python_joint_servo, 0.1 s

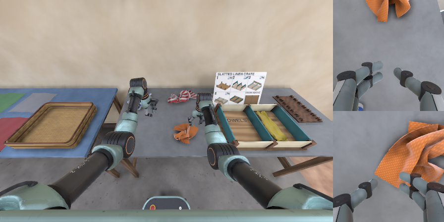R joints 38 -3 62 -2 -101 -92, 601 -210 74, -3 1 -100, -5 100 1, 38, tips 0 -28 146, 12 27 147, -12 27 147. L joints 47 -10 59 6 -105 -11, 629 98 157, -1 -22 -98, -94 34 -6, 19, tips 0 18 146, 12 -18 146, -12 -18 147. Torso joints 752. Base. Head 0 48. Camera 131 0 732, 67 0 -74, 0 -100 0
right.servo_j([0.659, -0.050, 1.077, -0.027, -1.763, -1.597])
right.gripper.move(0.038)
right.move_thumb(0.000, -0.028, 0.146)
right.move_index(0.012, 0.027, 0.147)
right.move_middle(-0.012, 0.027, 0.147)
left.servo_j([0.815, -0.176, 1.033, 0.101, -1.838, -0.200])
left.gripper.move(0.019)
left.move_thumb(0.000, 0.018, 0.146)
left.move_index(0.012, -0.018, 0.146)
left.move_middle(-0.012, -0.018, 0.147)
torso.move(0.752)
base.move(0.000, 0.000, 0.000)
head.move(-0.001, 0.838)

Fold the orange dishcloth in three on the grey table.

right.servo_j([0.638, -0.051, 1.082, -0.041, -1.728, -1.702])
left.servo_j([0.816, -0.176, 1.032, 0.102, -1.837, -0.200])
left.move_thumb(0.000, 0.019, 0.146)
